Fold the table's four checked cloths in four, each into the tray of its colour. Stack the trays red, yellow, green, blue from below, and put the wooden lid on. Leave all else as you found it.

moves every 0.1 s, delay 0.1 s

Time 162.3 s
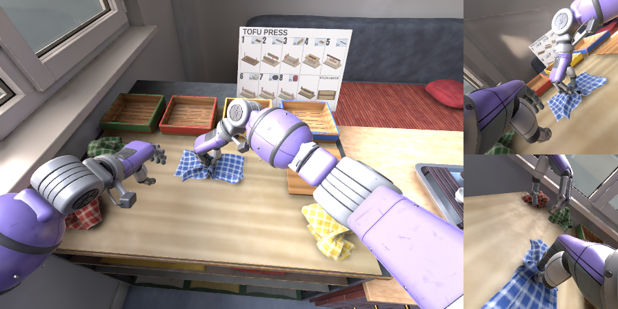C550 R483628347500600500400500505000t515538624i521550626m502550625r487547621e550573290 L451609328507597525474526407040t515481624i521426625m504426625r487425622e394582236 E500550

R500478500500502501500
R500476500500503501500
R500476500500503501500
R500476500500503501500
R500477500500503501500
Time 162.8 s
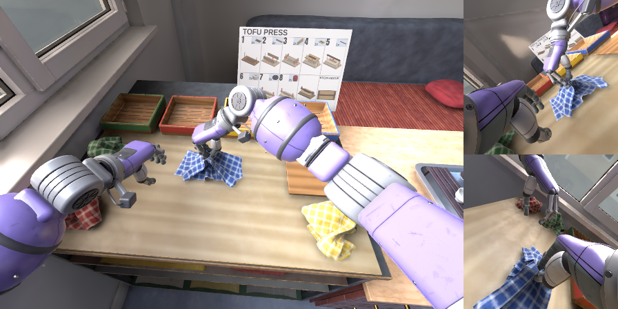C550 R483617347498600500400498509000t515537624i521550626m503549626r487547621e554572290 L451609328507597525474526407040t515481624i521426625m504426625r487425622e394582236 E500550

R500477500500503501500
R500477500500503501500
R501477500500503501500
R501477500500502501500
R500477500500502501500
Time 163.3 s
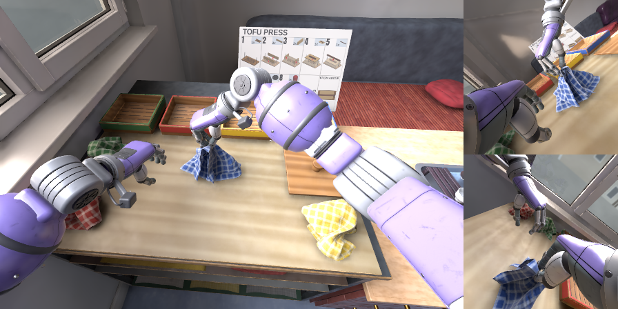C550 R484605347497600501401497515000t515537624i521550626m503549626r487547621e557569291 L451609328507597525474526407040t515481624i521426625m504426625r487425622e394582236 E500550

R500478500500503501500
R500482500
R500489500500501501500
R500495500
R500498500
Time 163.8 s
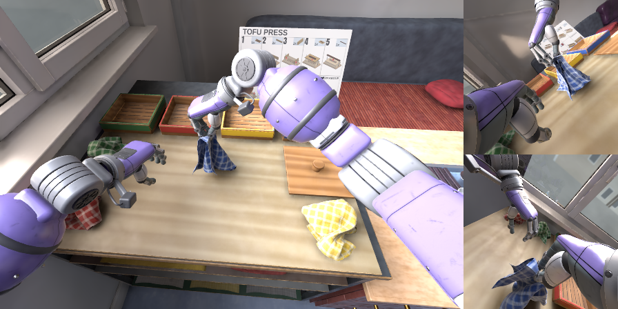C550 R484596347495600501402495518000t515537624i521550626m503549626r487547621e559566293 L451609328507597525474526407040t515481624i521426625m504426625r487425622e394582236 E500550

hold
hold
hold
hold
hold
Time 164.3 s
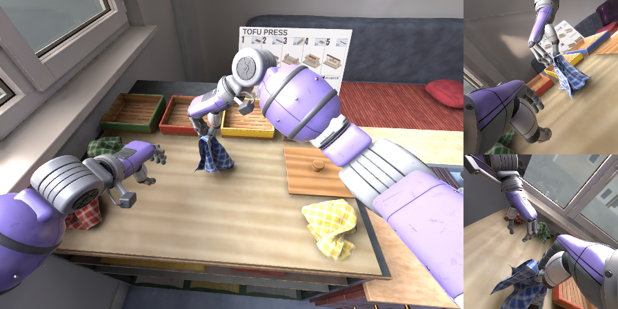C550 R484596347495600501402495518000t515537624i521550626m503549626r487547621e559566293 L451609328507597525474526407040t515481624i521426625m504426625r487425622e394582236 E500550

hold
hold
hold
hold
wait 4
R500503500
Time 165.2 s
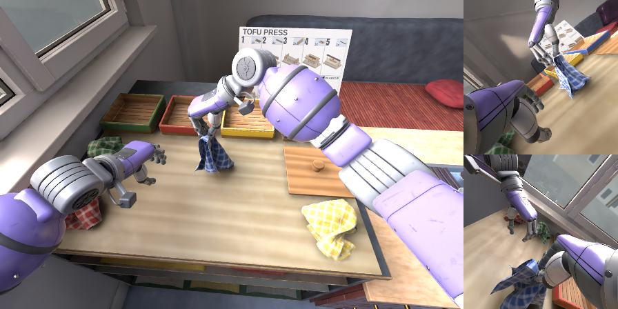C550 R484596347495600501402495518000t515537624i521550626m503549626r487547621e559566293 L451609328507597525474526407040t515481624i521426625m504426625r487425622e394582236 E500550

R500506500500499499500
R500510500500498499500
R500513500500497499500
R499515500500497499500
R499514500500497499500
